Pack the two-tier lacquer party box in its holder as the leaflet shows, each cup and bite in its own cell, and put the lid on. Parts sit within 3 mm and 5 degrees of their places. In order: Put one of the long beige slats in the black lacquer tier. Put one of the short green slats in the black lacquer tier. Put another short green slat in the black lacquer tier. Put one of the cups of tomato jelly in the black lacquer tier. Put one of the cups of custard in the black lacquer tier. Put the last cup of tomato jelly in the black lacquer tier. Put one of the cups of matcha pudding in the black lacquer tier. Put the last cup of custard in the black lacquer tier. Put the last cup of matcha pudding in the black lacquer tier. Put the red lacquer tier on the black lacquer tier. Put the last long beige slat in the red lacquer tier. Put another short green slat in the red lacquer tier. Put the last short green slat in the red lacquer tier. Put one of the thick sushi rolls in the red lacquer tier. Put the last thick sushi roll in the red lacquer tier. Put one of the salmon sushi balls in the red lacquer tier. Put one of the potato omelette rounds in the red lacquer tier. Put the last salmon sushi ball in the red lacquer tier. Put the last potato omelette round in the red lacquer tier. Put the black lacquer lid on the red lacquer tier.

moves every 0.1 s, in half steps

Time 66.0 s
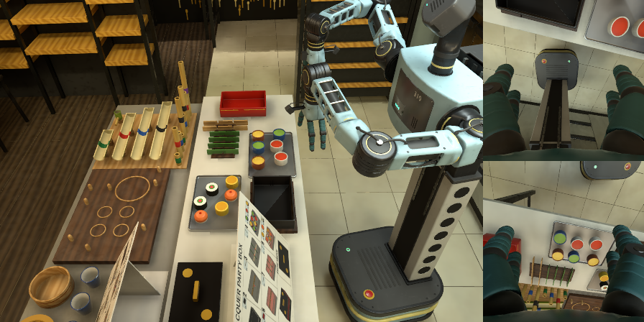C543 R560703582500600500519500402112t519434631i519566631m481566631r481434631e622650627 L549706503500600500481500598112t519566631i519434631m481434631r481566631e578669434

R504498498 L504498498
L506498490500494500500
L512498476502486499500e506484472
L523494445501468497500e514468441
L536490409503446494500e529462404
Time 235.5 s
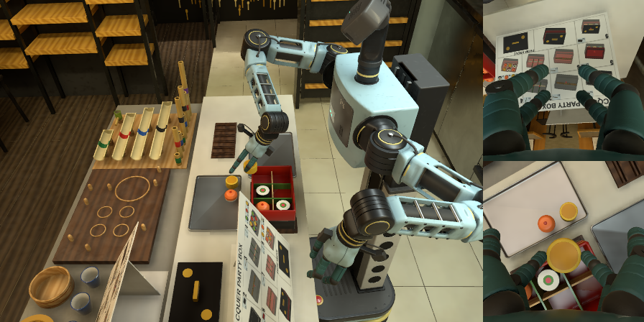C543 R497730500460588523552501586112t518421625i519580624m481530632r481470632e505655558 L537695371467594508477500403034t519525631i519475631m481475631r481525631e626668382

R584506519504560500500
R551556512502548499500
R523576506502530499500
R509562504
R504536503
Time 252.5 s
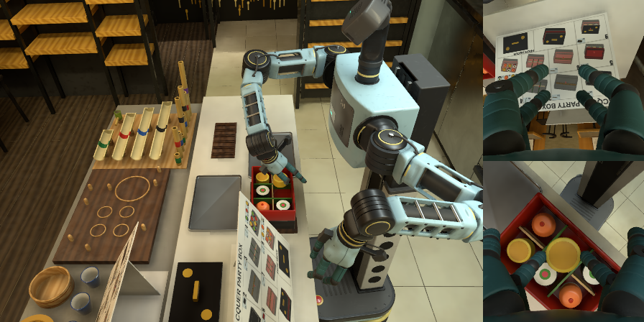C543 R526735485534588532568501427112t518421625i519580624m481529632r481469632e505666541 L537695370467594508477500403034t519525631i519475631m481475631r481525631e626668382

R512536496
hold
hold
hold
hold
hold
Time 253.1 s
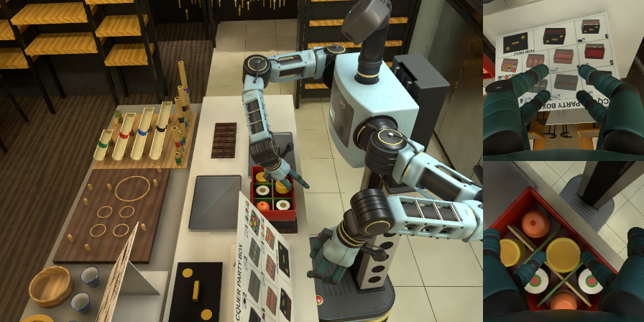C543 R527740485534588533569500428112t518421625i519580624m481529632r481469632e505668540 L537695371467594508477500403034t519525631i519475631m481475631r481525631e626668382

R501504502
R501510502
R501520502
R501528502
R501532502498502501500
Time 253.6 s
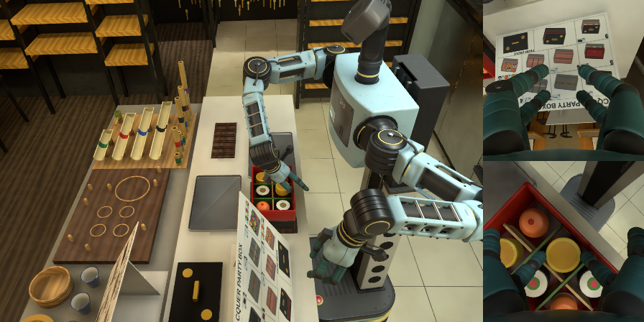C543 R527744484534588533569500428112t518421625i519580624m481529632r481469632e505670539 L537695371467594508477500403034t519525631i519475631m481475631r481525631e626668382

R503530501
R503522501
R503516501
hold
hold
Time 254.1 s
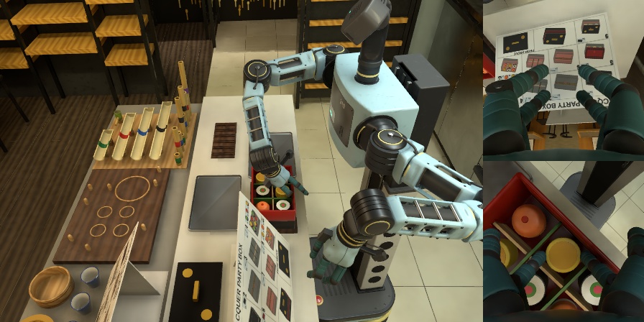C543 R527748484534588532569500427112t518421625i519580624m481529632r481469632e506672539 L537695371467594508477500403034t519525631i519475631m481475631r481525631e626668382

hold
R502500504
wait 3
Rm500505500r500496500
Rm500506500r500495500
Rm500506500r500495500
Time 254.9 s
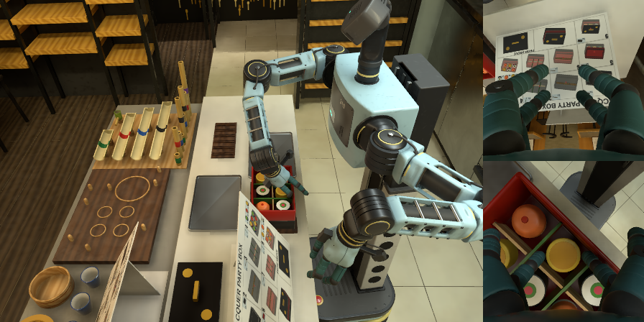C543 R527748484534588532569500427112t518421625i519580624m481533632r481466632e506672539 L537695371467594508477500403034t519525631i519475631m481475631r481525631e626668382

Rr500497500
Rm500501500r500500499
Rm500500499
Rm500499500r500501500
hold
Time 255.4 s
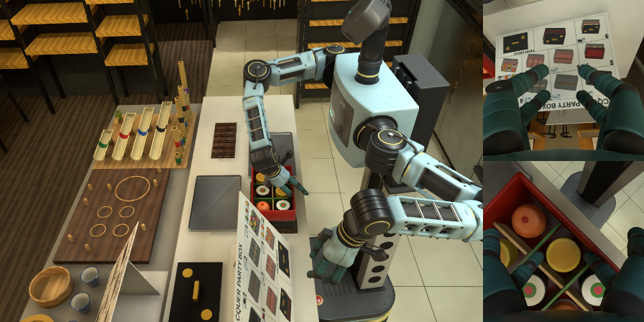C543 R527748484534588532569500427112t518421625i519580624m481534631r481466631e506672539 L537695371467594508477500403034t519525631i519475631m481475631r481525631e626668382

hold
R501486502
R499470507
R490456532
R481452567
R467460605
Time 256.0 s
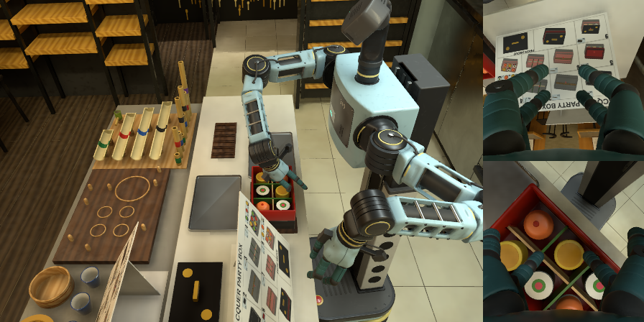C543 R525742488534589532569500427112t518421625i519580624m481534631r481466632e504669544 L537695370467594508477500403034t519525631i519475631m481475631r481525631e626668382

R458472635
R451482652
R450486659
R450486659
R452486658
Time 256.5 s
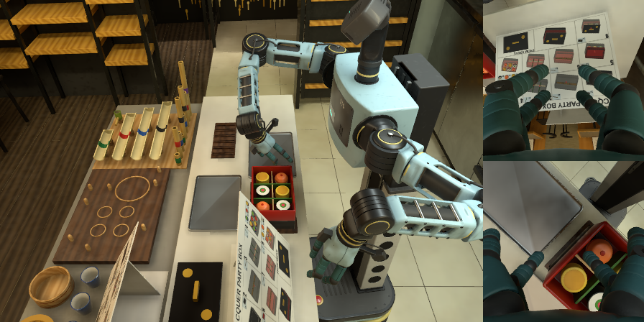C543 R515738518534589531568499427112t518421625i519580624m481534631r481466632e506663572 L537695371467594508477500403034t519525631i519475631m481475631r481525631e626668382

R450488659
R451488661
R449488662
R450488659
R453490651
